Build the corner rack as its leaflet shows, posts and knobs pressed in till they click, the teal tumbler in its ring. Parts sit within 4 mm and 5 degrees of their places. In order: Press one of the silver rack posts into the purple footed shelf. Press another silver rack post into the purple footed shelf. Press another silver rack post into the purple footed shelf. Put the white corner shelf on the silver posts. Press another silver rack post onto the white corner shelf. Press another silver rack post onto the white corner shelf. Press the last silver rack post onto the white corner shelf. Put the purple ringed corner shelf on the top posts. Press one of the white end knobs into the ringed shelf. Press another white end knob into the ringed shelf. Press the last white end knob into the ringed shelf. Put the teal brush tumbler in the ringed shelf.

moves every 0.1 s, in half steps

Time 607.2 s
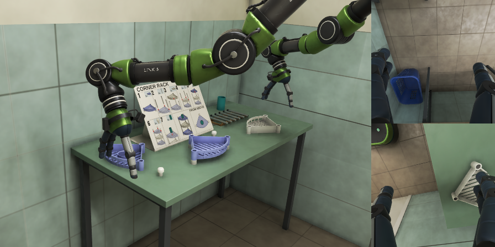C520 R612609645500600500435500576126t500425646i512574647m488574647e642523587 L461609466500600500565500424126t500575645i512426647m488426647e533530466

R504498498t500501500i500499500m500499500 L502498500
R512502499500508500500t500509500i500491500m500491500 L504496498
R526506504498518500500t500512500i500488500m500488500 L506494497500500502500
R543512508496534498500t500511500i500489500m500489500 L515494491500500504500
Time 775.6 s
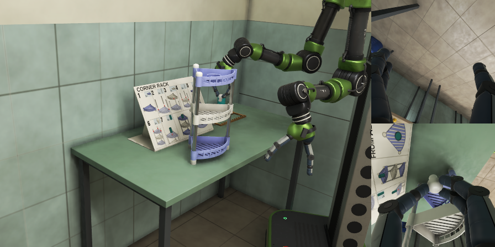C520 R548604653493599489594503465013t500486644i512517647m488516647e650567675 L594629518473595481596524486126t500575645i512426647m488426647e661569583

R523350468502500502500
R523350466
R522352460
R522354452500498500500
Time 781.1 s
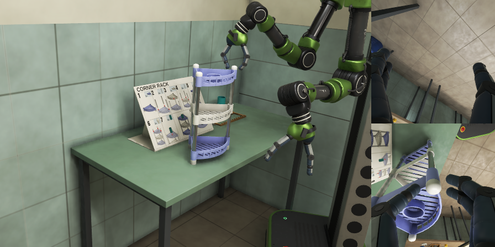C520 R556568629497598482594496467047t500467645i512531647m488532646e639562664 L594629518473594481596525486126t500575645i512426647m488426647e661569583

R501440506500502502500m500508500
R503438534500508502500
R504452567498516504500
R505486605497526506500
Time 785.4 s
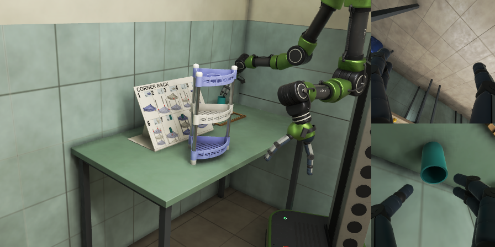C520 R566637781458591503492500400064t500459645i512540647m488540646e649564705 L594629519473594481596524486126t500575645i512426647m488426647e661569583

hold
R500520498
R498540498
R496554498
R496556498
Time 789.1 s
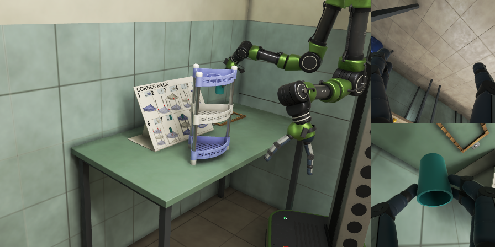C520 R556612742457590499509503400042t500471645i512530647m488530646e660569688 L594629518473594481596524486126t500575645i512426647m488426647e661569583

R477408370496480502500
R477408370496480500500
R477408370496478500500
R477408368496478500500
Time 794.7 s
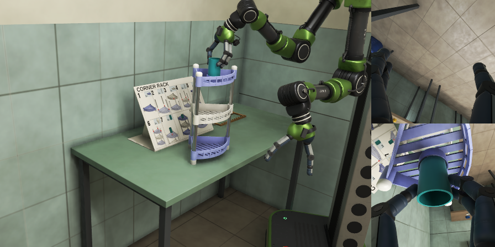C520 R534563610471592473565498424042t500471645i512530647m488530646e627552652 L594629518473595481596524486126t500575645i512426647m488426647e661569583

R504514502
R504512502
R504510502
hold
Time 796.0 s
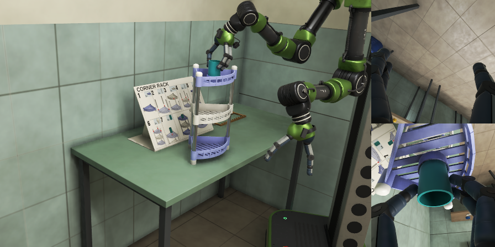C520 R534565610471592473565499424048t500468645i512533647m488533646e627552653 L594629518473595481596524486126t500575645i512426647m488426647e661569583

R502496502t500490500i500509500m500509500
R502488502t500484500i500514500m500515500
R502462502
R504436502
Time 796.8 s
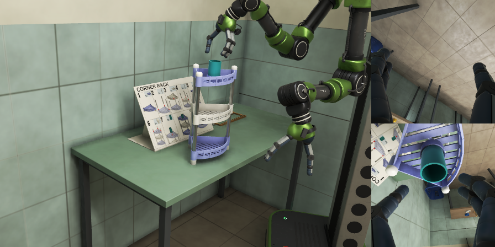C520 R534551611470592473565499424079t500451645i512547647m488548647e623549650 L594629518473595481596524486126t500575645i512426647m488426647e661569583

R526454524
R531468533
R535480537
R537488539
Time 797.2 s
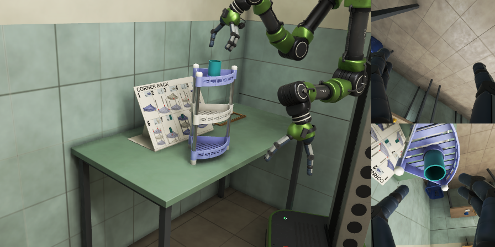C520 R539546616470592473565499424079t500451645i512547647m488548647e623549651 L594629518473595481596524486126t500575645i512426647m488426647e661569583

R537490539
R535488539
R533486537
R529484535
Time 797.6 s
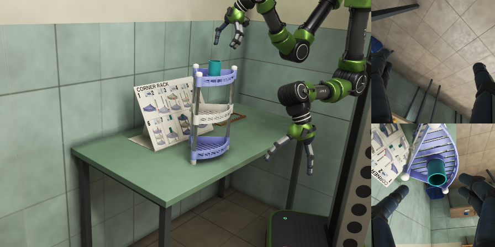C520 R544544621470592473565499424079t500451645i512547647m488548647e626552654 L594629518473595481596524486126t500575645i512426647m488426647e661569583

R527488530
R524490526
R516494519
hold
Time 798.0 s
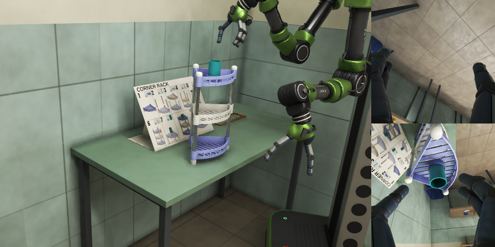C520 R547543625471592473565499424079t500451645i512547647m488548647e627553655 L594629518473595481596524486126t500575645i512426647m488426647e661569583

R505498506
hold
hold
hold
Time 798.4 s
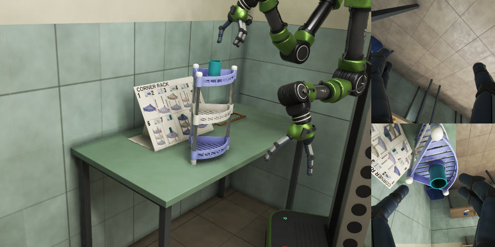C520 R547543625471592473565499424079t500451645i512547647m488548647e627553656 L594629518473595481596524486126t500575645i512426647m488426647e661569583

hold
hold
hold
hold
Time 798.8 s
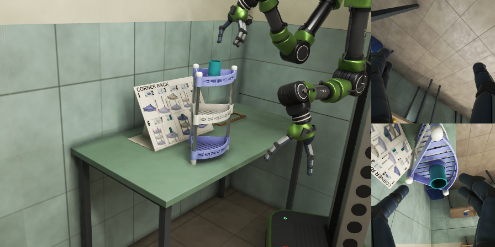C520 R547543625471592473565499424079t500451645i512547647m488548647e627553656 L594629518473595481596524486126t500575645i512426647m488426647e661569583

done
